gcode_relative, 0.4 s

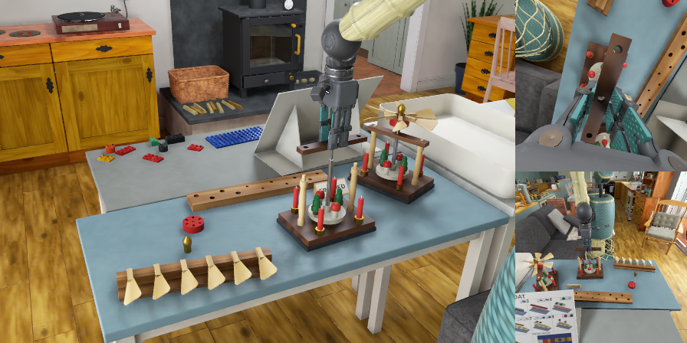R 650 -401 247, 0 -1 -100, 91 -42 0, 26. Base. Camera 126 570 705, 55 -71 -45, -79 -62 1

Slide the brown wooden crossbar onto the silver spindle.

G91 G1 X-0.3 Y0.1 Z-23.4 A0.0 B0.0 C0.0 S0.1
